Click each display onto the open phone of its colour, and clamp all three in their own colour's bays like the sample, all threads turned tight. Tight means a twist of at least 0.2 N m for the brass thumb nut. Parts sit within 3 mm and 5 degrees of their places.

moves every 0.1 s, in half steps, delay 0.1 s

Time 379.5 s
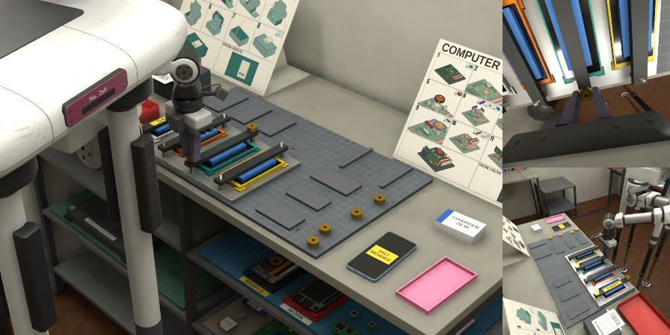C532 R455749660500600501559501419023e369667652

R500500500500620500500
R500500500500620500500
R500500500500620500500
R500500500500620500500
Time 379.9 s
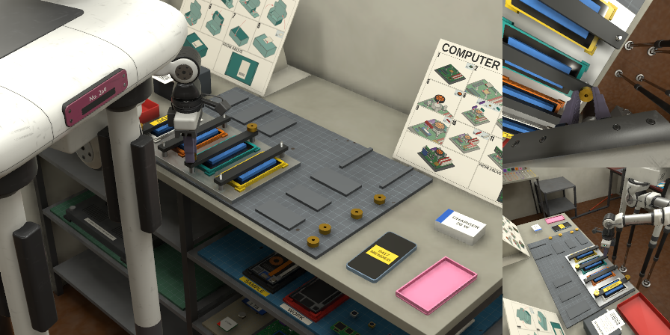C532 R455749660500600501480501402023e368669652

R500500500500622500500
R500500500500622500500e500516502
R500500500500620500500
R500500500500620500500
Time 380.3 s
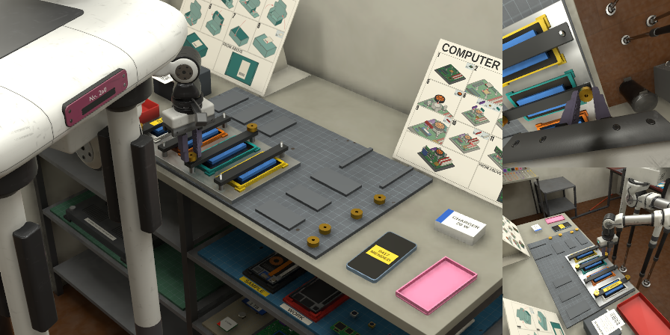C532 R455749660500600501409500458023e367672652

R500500500500620500500
R500500500500620500500
R500500500500620500500
R500500500500620500500
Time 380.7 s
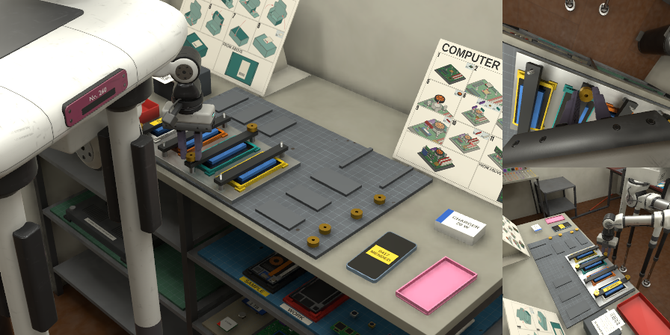C532 R455749660500600501405500530023e367673653

R500500500500622500500
R500500500500622500500
R500500500500612500510
R500500500500574500509
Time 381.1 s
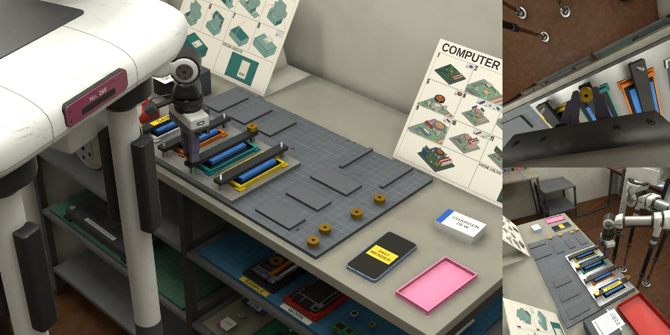C532 R455749660500600501458499591023e367674653

hold
hold
R500500500500500500500
hold
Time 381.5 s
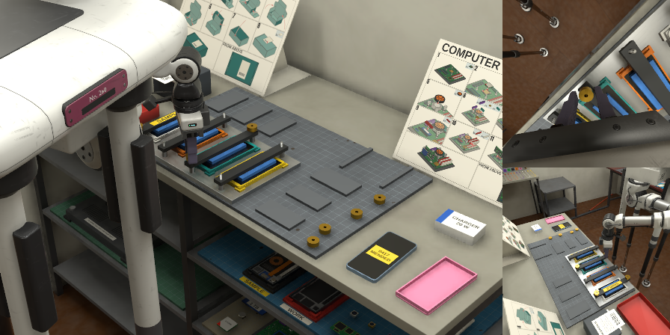C532 R455749660500600501480499598032e367675653

R500500500500492500500
R500500500500454500500
R500500500500410500500e500500500
R500500500500386500500
R500500500500380500500
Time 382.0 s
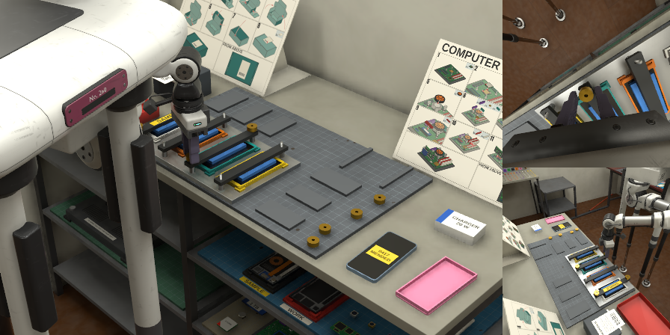C532 R455749660500600501443499582032e367675653

R500500500500380500500
R500500500500380500500
R500500500500380500500
R500500500500378500500
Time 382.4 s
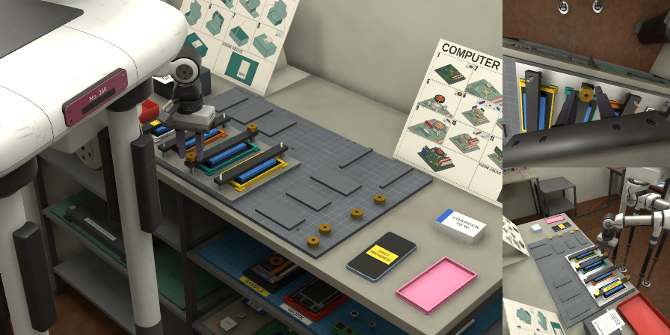C532 R455749660500600501403500523032e367673653

R500500500500378500500e502498500
R500500500500380500500
R500500500500380500500
R500500500500380500500
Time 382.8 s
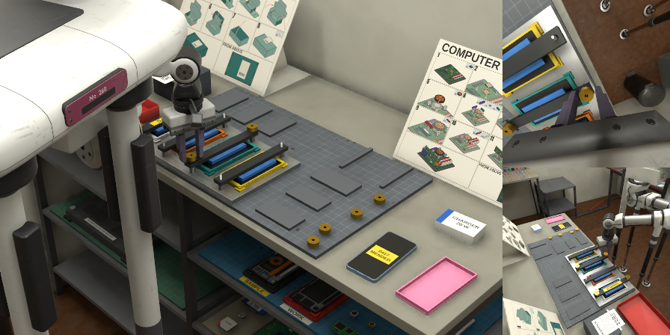C532 R455749660500600501418500443032e367672653

R500500500500380500500
R500500500500380500500
R500500500500380500500
R500500500500380500500
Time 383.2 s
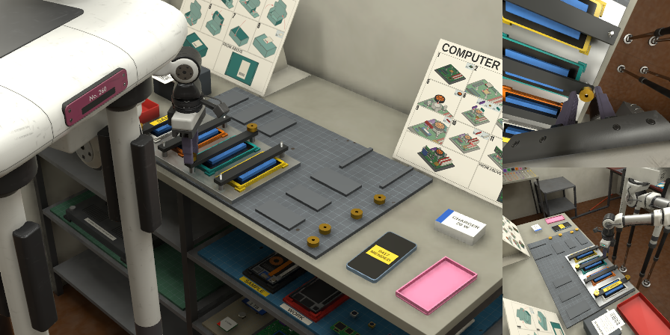C532 R455749660500600501487501401032e368669652

R500500500500380500500e502492499
R500500500500380500500
R500500500500380500500
R500500500500378500500
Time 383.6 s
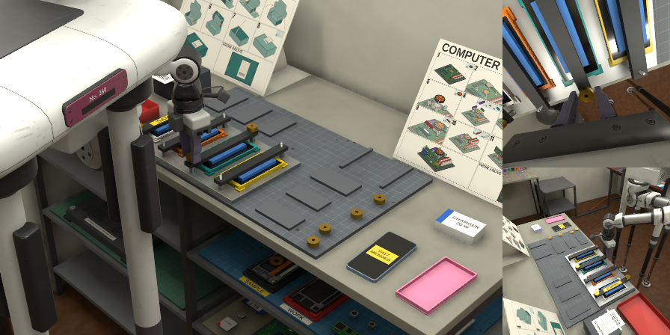C532 R455749660500600501573500431032e369667652

R500500500500378500500e502488499
R500500500500380500500
R500500500500380500500
R500500500500380500500e504490499
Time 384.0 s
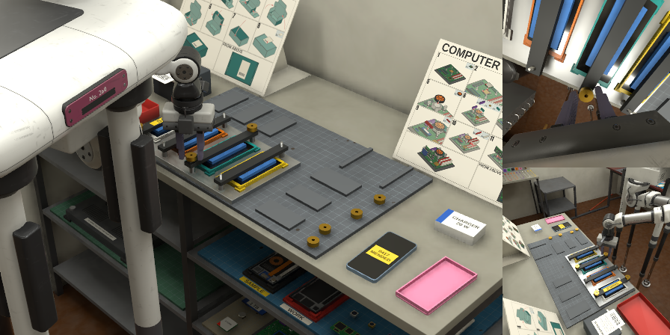C532 R455749660500600501600500498032e369665652

R500500500500380502500
R500500500500380502500
R500500500500380500500
R500500498500388500500
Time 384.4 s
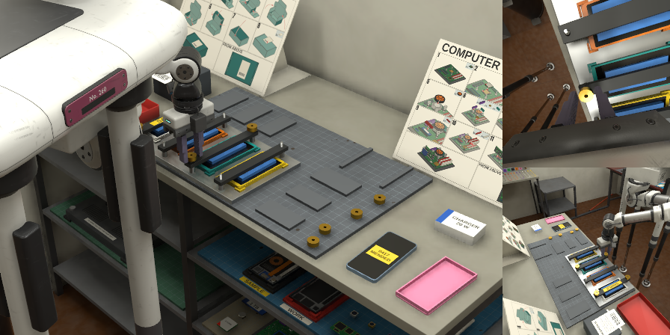C532 R455749660500600500561500580032e371661652

R498500500500426500500
R500500500500468500500
hold
R500500500500500500481
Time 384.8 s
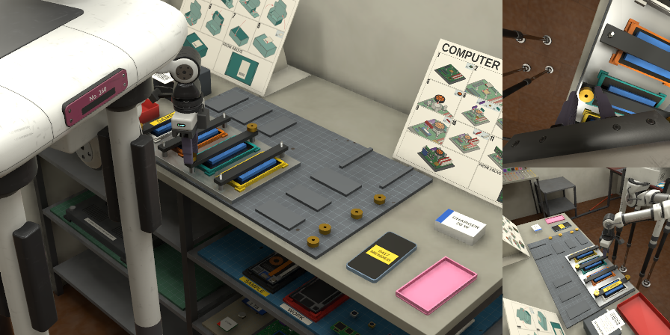C532 R455749660500600501521499598032e371659651

R500500500
hold
hold
hold
hold
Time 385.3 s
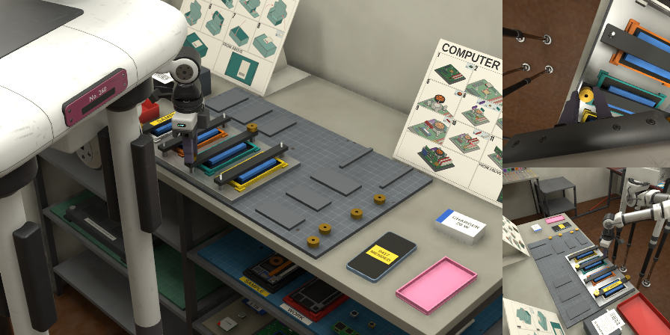C532 R455749660500600501521499598025e371659651

hold
hold
R500500500500548500500e496510501
R500500500500594500500
R500500500500618500500
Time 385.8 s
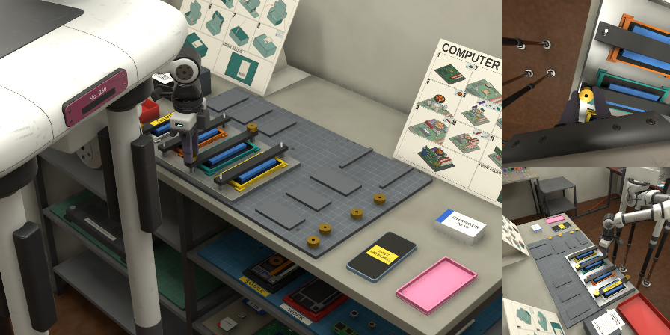C532 R455749660500600500550500587024e371661651

R500500500500620500500
R500500500500620500500
R500500500500620500500
R500500500500620500500
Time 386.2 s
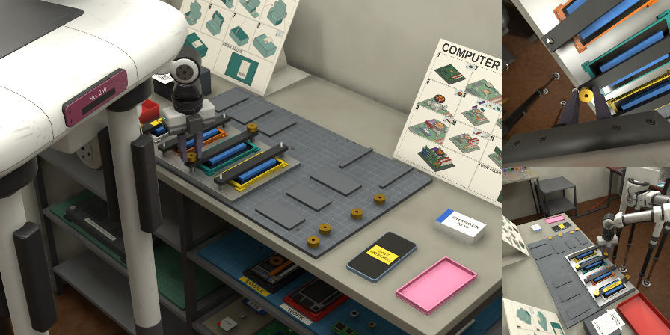C532 R455749660500600501595500532024e370663652

R500500500500620500500e493520503
R500500500500620500500
R500500500500622500500
R500500500500622500500
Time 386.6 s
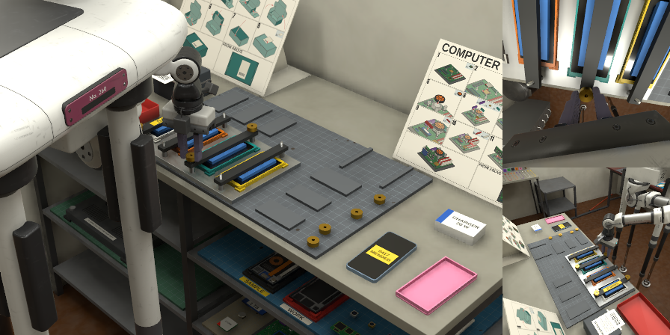C532 R455749660500600501582501442024e369667652

R500500500500620500500
R500500500500620500500
R500500500498620500500
R500500500498620500500
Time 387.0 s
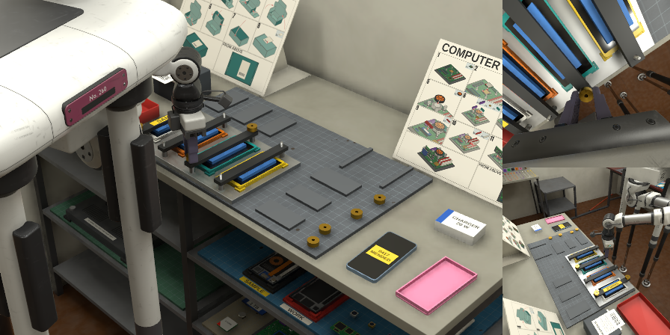C532 R455749660500600501522501402024e368668652

R500500500500620500500
R500500500500622500500
R500500500500622500500e498518501
R500500500500620500500
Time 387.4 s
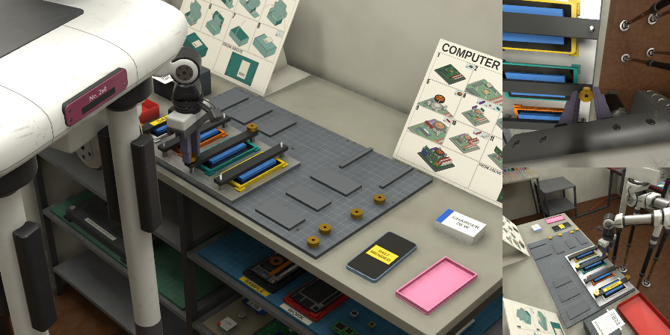C532 R455749660500600501442501419024e368670652

R500500500500620500500
R500500500500620500500
R500500500500620500500
R500500500500620500500
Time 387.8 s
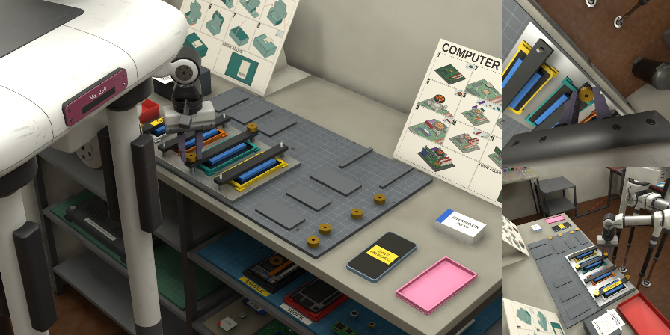C532 R455749660500600501401500488024e367673653

R500500500500620500500
R500500500500620500500
R500500500500622500500
R500500500500622500500
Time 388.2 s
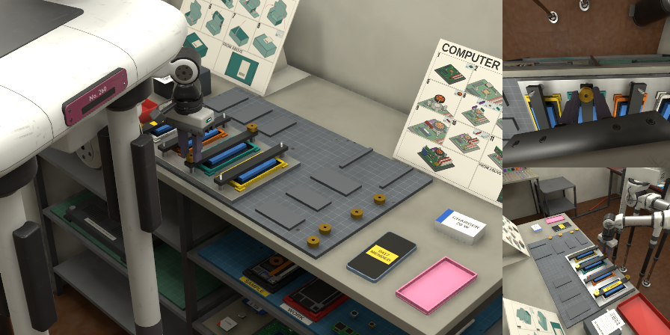C532 R455749660500600501425500566024e367674653

R500500500500614500510
R500500500500574500508
hold
hold
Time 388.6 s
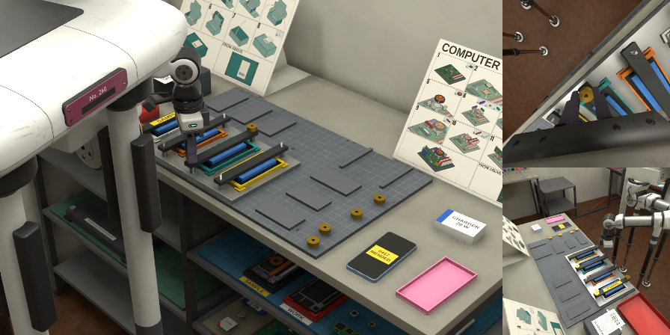C532 R455749660500600501480499598030e367675653

R500500500500500500500
hold
R500500500500492500500
R500500500500454500500e502504500
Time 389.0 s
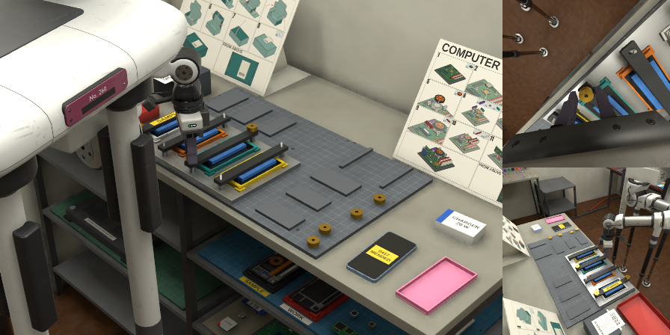C532 R455749660500600501480499598032e367675653

R500500500500410500500
R500500500500386500500
R500500500500380500500
R500500500500380500500
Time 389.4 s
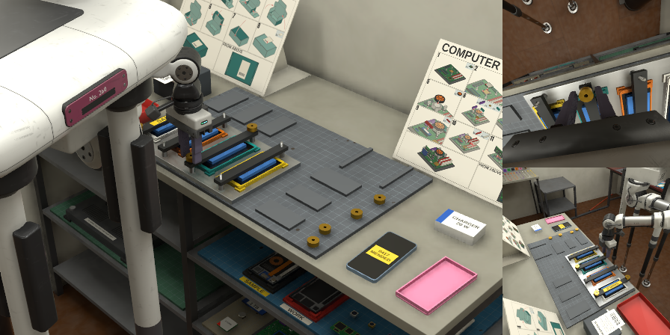C532 R455749660500600501427500569032e367674653

R500500500500380500500
R500500500500380500500e502498500
R500500500500380500500
R500500500500380500500
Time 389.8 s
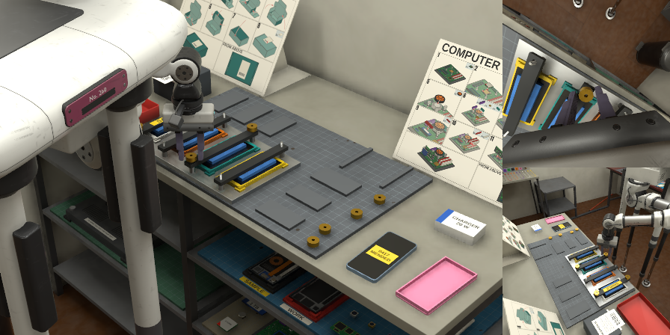C532 R455749660500600501400500492032e367673653

R500500500500378500500
R500500500500378500500
R500500500500380500500
R500500500500380500500
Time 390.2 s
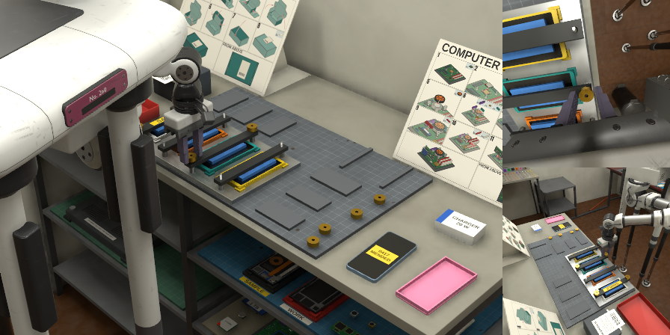C532 R455749660500600501440500420032e368671653

R500500500500380500500
R500500500500380500500e500498500
R500500500500380500500
R500500500500380500500
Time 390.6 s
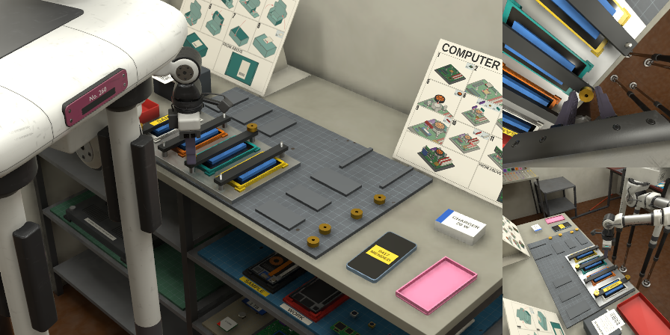C532 R455749660500600500519500402032e368669653

R500500500500380500500
R500500500502380500500
R500500500502380500500
R500500498500380500500
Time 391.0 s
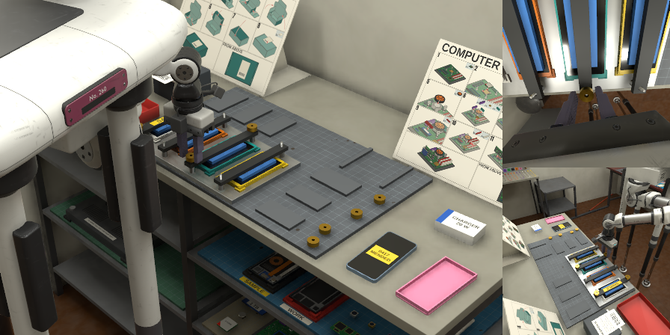C532 R455749660500600501590501457032e369666652

R500500500500378500500
R500500500500378500500
R500500500500380500500e502492499
R500500500500380500500
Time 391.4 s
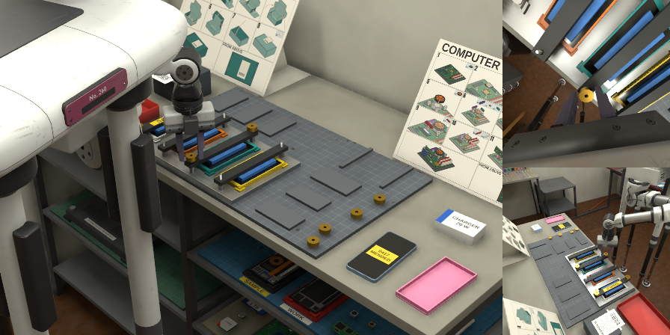C532 R455749660500600501592500539032e370664652

R500500500500380500500
R500500500500380500500
R500500500500388500500
R500500500500426500500
